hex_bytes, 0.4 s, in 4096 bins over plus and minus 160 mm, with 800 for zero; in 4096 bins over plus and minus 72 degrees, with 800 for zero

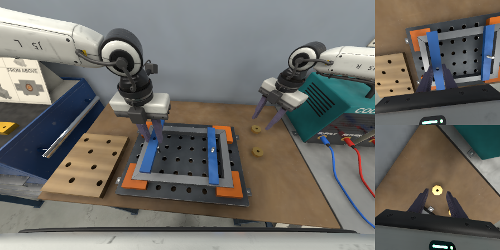R 316 396 354, 0 100 1, 49 0 -87, 59. L -110 345 233, 0 100 0, 100 0 -8, 30. Base. Head 0 50. Camera 1317, 0 77 64, 100 0 0

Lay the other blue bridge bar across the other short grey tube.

8008008008008008008A380280C8588007FF7F2D8D800800800800800
